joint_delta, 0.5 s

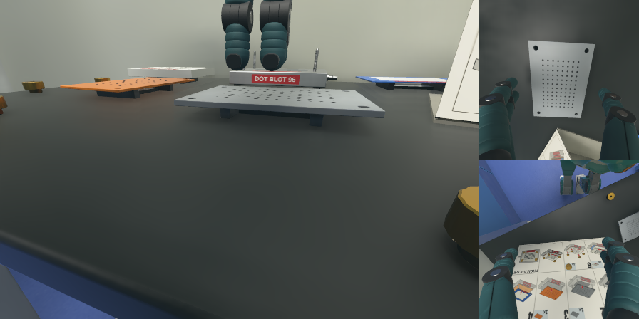R joints 160 80 -73 119 138 -107 -7, 330 -172 257, 0 0 -100, 0 100 0, 126, tips 0 -75 146, 12 74 147, -12 74 147. L joints 148 85 -95 142 -67 80 108, 344 179 60, 0 0 -100, 91 41 0, 126, tips 0 72 146, 12 -72 147, -12 -72 147. Torso joints 288. Base. Head 40 25. Camera 156 59 51, 69 58 -42, 64 -77 0

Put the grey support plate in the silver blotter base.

R502499500498501498500500 L611472294524444387503494t500495501i500505501m500505501 T499 B500500500
